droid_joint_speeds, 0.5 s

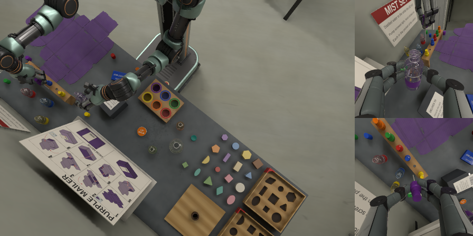R joints 59 -9 50 -2 -108 -136, 670 -133 247, 2 6 -100, -80 59 2, 12, tips 0 -14 144, 12 15 146, -12 16 147. L joints 17 -3 104 38 -82 27, 605 74 255, 52 -64 -56, -85 -44 -29, 30, tips 0 24 144, 12 -24 146, -12 -24 146. Torso joints 843. Base. Camera 560 552 1303, -13 -10 -99, -62 78 0

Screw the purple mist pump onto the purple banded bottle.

[0.13, -0.03, 0.03, 0.33, -0.05, 0.74, 1.00, 0.000, 0.000, 0.000, 0.000, 0.000, 0.000, 0.000, 0.000, 0.000, 0.00, 0.00, 0.00, 0.00, 0.00, 0.00, 0.88, 0.000, 0.000, 0.000, 0.000, 0.000, 0.000, 0.000, 0.000, 0.000, 0.000, 0.000, 0.000, 0.000]
